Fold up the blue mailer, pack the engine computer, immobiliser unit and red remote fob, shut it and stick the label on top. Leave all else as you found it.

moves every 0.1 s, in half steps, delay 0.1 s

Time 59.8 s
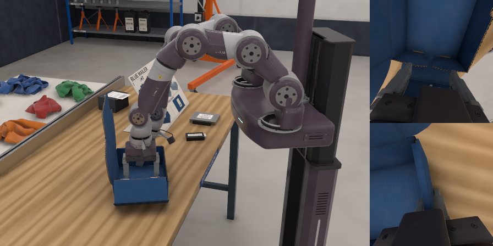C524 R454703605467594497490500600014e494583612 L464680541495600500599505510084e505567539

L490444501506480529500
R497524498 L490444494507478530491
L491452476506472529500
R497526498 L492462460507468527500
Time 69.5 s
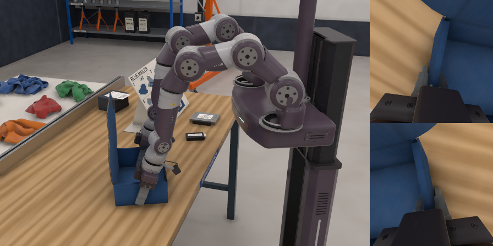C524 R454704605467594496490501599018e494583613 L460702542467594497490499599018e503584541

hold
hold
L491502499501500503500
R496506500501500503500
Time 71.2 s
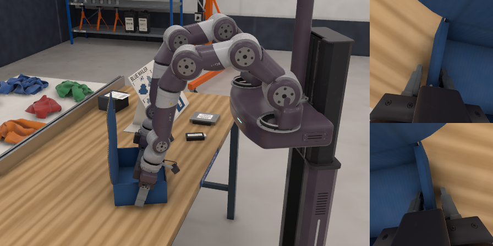C524 R453703604469595496490501599040e494582613 L460702542468595498490499599040e503582541

hold
hold
R503502502
hold
hold
R503502502
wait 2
L500500500499500506500
L498500499497500510500
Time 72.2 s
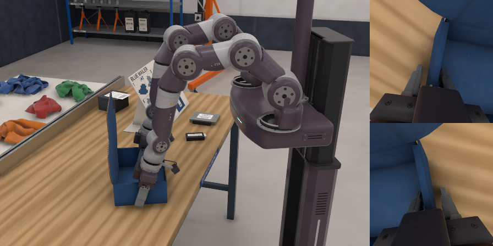C524 R454703605470595496490501599040e494582613 L460702542468595498490499599040e503582541

hold
hold
hold
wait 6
R500506500 L500506500
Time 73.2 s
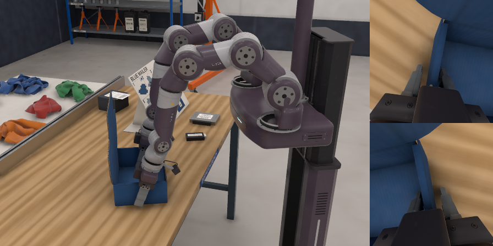C524 R454703605470595496490501599040e494582613 L460702542465594497490500600040e503583542

R500528500501500503500 L498530499500498504500
R500546500500500504500 L498548496500498507500
R504528500496498502500 L500530496502500504500
R509504501496496500500 L507506497505502499500
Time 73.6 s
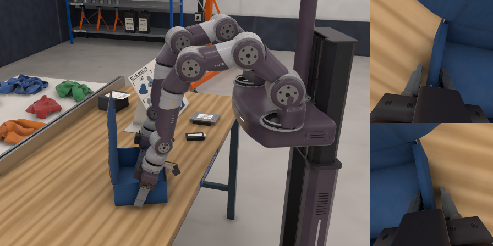C524 R454704605468595495490502599040e493584613 L459702542464593497490499599040e503585542

R484506500501502503500 L485506498499500502500
R482506499503502507500
hold
hold
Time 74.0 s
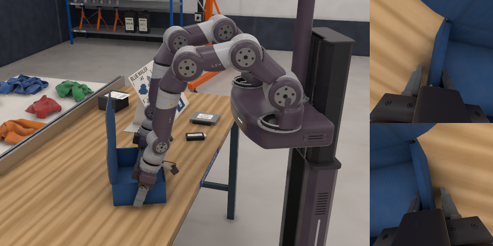C524 R453704605470595496490501599040e493583613 L459702542466594498490499599040e503583541

hold
R501482498494500513500 L500482500503502511500
R507460500492498521500 L506458501505504515500
R513456501495498511500 L511456502505502508500
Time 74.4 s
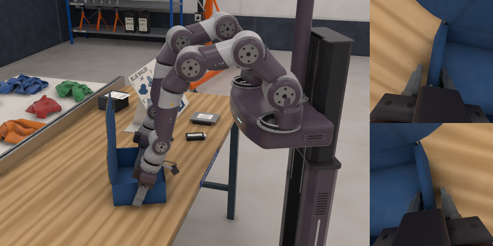C524 R452701605465593493489503599040e496583614 L458700542462593500491497600040e505583541

R513470501499500497500 L512470500501500494500
R504482500502502489500 L505482499500500488500
R502486501504500486500 L503486499499500486500
R503486502504500486500 L503486499499500486500
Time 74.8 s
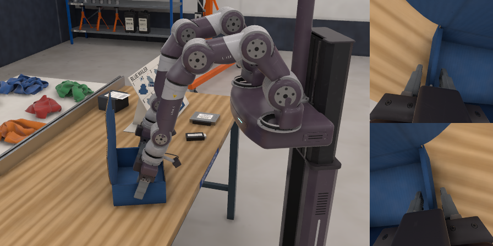C524 R454695605467594492489504599040e500577616 L460694542465594501492496600040e509577540

R503484502504500486500 L502484501499498486500
R507484500504502486500 L504482500498498487500
R511484497502502485500 L509484505499500486500
R511484497501500487500 L509486508501500487500
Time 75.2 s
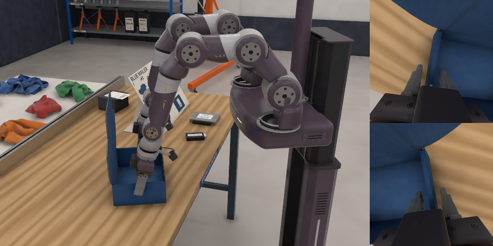C524 R455692605477597494490503599040e497572615 L460690542475597501491497600040e506573540

R509480501504500486500 L511482502499500483500
R512462503509500473500 L516462496496500472500
R519444504512500461500 L521444496496498460500
R518442501508500467500 L517442499497500466500
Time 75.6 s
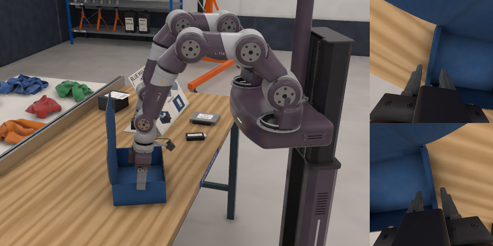C524 R457686605493600499490501599040e496569614 L463684543492600500490499600040e505570540

R513454501504500481500 L513454501498500480500
R509474501 L508474502500500493500
R506490501500500496500
hold
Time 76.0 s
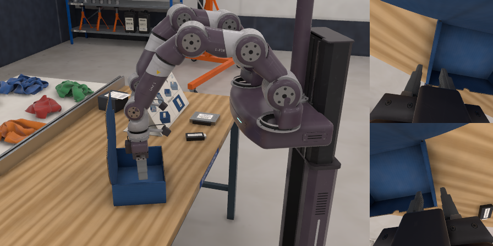C524 R459678605505600502490499599040e497564614 L465677543504600499490501599040e506565540

hold
hold
hold
L504496500
